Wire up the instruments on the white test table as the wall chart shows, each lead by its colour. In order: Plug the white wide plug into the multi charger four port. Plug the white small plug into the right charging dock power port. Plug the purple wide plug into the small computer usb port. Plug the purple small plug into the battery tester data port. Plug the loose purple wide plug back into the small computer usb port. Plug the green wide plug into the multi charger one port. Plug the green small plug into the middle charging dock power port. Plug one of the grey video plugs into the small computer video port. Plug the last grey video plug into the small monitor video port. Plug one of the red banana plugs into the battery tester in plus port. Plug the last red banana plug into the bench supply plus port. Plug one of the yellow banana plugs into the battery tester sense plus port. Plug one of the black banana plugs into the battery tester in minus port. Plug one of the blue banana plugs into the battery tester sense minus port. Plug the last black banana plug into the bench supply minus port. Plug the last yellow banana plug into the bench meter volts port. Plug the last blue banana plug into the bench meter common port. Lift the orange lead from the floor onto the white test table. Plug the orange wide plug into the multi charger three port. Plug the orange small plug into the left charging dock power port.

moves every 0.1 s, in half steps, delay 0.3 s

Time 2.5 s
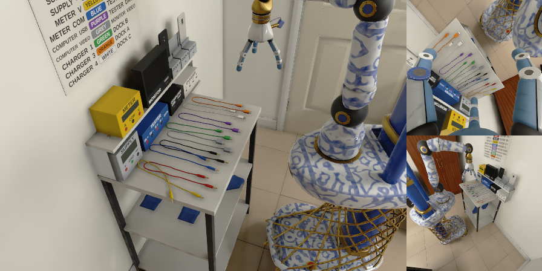C542 R541653513500600500504500400142t500418647i571541647m429541647e605586464

hold
B500501495
B498505484
B497509468
B495514453
B495517441
B494520432
B494520428
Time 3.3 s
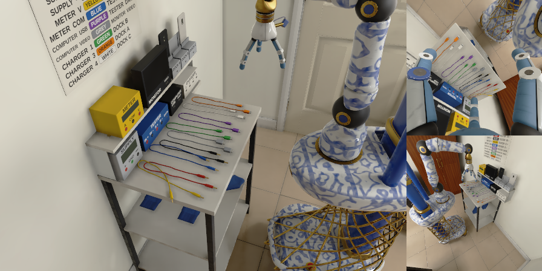C542 R544653515500600500499500400142t500418647i571541647m429541647e606586463

B494520429
B494519434
B495516444
B496512457
B497508472
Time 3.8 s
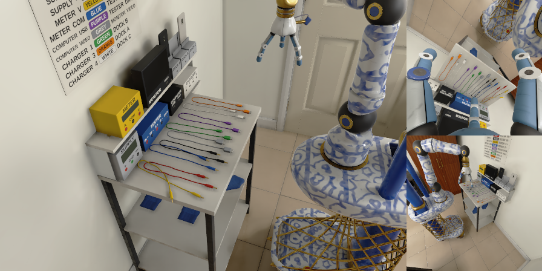C542 R564653523500600499473500404142t500418647i571541647m429541647e610586457

hold
hold
hold
hold
hold
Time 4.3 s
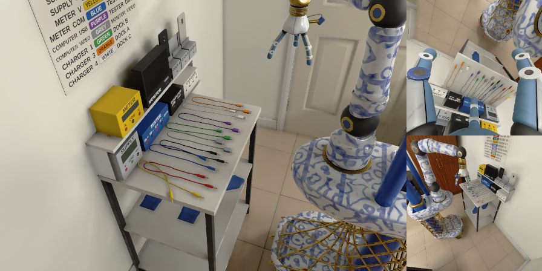C542 R573653525500600500462500407142t500418647i571541647m429541647e611586454

hold
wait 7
R498498499
R491494493500502500500
R478488483500506500500
R457478468500512500500
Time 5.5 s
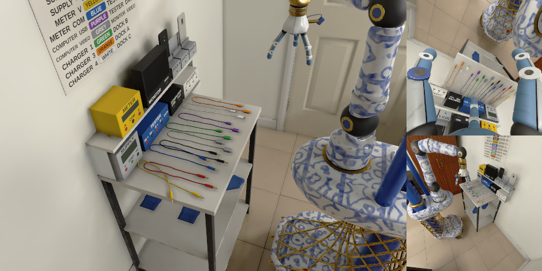C542 R573653525500600500463500407142t500418647i571541647m429541647e611586454

R438470456500518500500
R426462446500522500500
R419458441499522502500
R416458438499522502500
R416458438499524502500
